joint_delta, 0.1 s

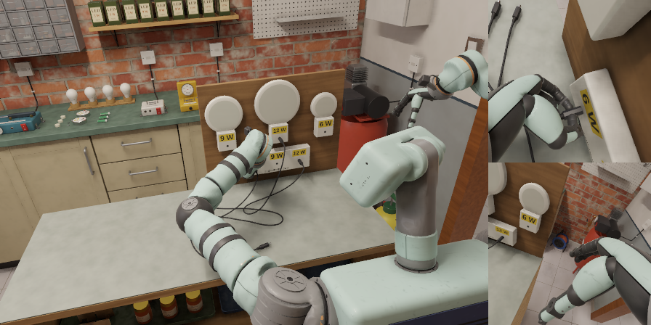R joints 141 92 -83 104 -106 94 -142, 525 -243 279, 8 37 -93, 98 -21 0, 81, tips 13 -10 103, 18 89 104, 3 90 105. L joints 98 52 -59 83 -145 100 -43, 714 141 72, 65 -54 -54, 1 -71 71, 2, tips 14 -28 90, 15 -47 92, 5 -38 52. Torso joints 121. Base. Camera -265 355 677, 85 -15 -50, -21 -98 -6

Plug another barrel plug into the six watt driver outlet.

R500500500500500500500500 L499503500509499501504498t505483491i504517488m500500500 B500500500
